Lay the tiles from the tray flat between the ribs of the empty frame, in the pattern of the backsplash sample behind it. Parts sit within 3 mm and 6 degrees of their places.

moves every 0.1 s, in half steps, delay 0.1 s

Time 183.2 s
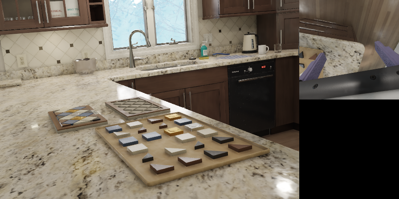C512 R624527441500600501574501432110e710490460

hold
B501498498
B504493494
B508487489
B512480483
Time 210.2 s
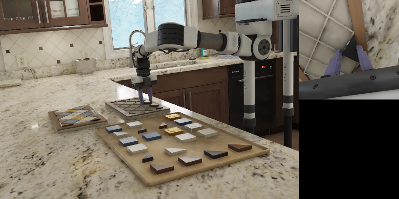C512 R489583621501600500591499541034e519507537

hold
hold
hold
hold
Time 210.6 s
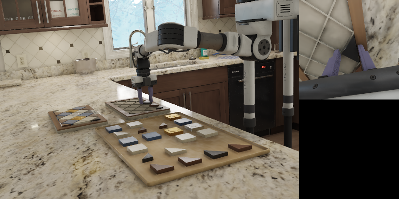C512 R489583621501600500591499541040e519507537

hold
R500490500
R500480498
R505470486500496500500
R511466472500492500505
R520470451500488500500
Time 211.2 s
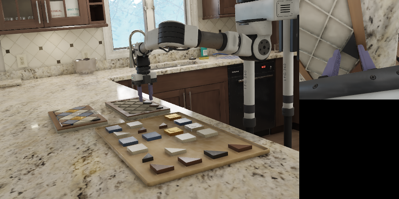C512 R490578619501600500591499542040e521504534

R529480431500486500500
R536486414500488500500
R540492404500488500500
R543498400500486500500
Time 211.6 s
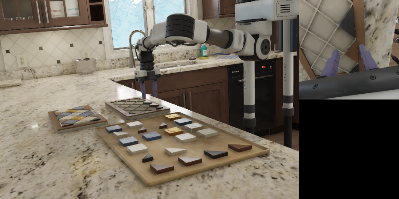C512 R496574604500600500586500550045e532499518

R543500400500486500500
R543500400500488500500
R543500398500488500500e590500424
R543500398500486498500
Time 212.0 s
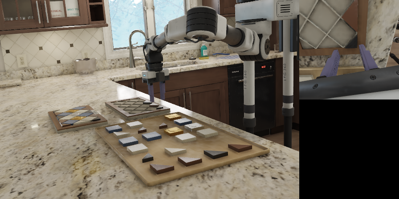C512 R504574585500600501582500558045e545498505

R543500400500486498500
R543500400498488500500
R543500400498488500500
R543500400500486500500
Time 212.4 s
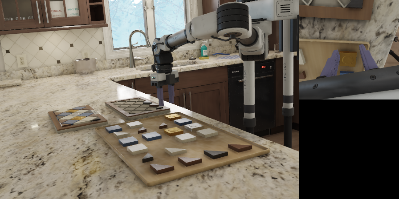C512 R514574561499600500575500566045e572498489

R543500400500486498500
R543500398500488498500
R545500400500488500500
R545500400498486500500
